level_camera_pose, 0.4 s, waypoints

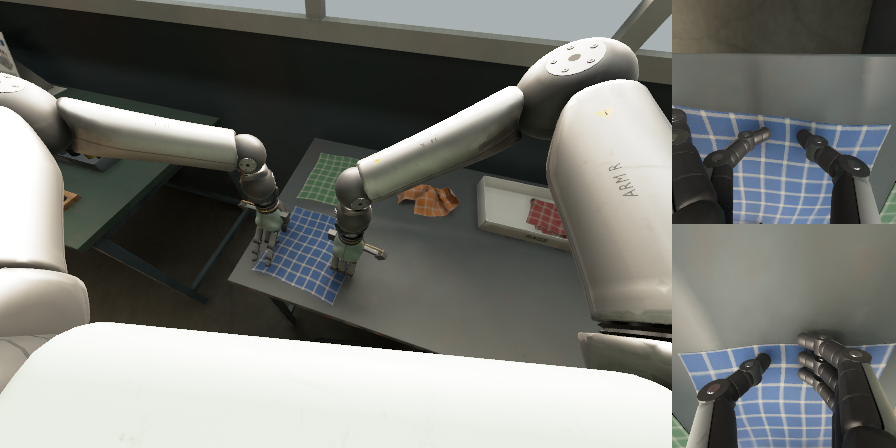R 34 606 276, 0 100 1, -38 1 -92, 30, tips 0 -24 145, 23 23 146, 0 23 146, -23 23 146. L -176 606 366, 0 100 1, 38 -1 93, 29, tips 0 24 145, 23 -102 129, 0 -23 146, -23 -102 129. Base. Head 5 56. Camera 1444, 0 83 56, 100 0 0
R509651319500600501462501408030t500500500i500500500m500500500r500500500 L456651342500600501538499593029t500500500i500500500m500500500r500500500 B500500500 E500500

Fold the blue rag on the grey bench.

R509652319500600500462500408027t500503500i500498501m500497501r500497500 L456652341500600500538499593027t500498500m500503501r500499501 B500499500 E497500
